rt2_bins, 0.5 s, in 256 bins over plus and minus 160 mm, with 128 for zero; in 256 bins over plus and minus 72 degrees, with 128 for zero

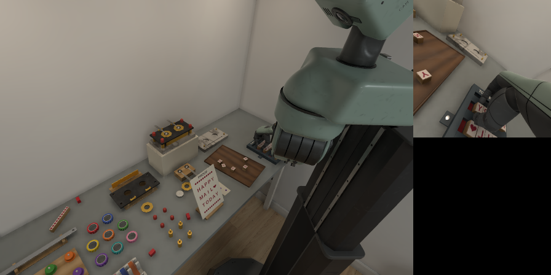R -84 -663 43, -1 -1 -100, 68 -73 0, 14, tips 20 33 149, 21 78 150, 8 54 75, -13 52 67. Base. Camera 328 411 931, -5 -79 -62, -100 2 5

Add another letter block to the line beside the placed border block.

0 129 128 149 128 128 128 222 128 128 128 127 129 128 128 127 137 128 126 136 128 128 128
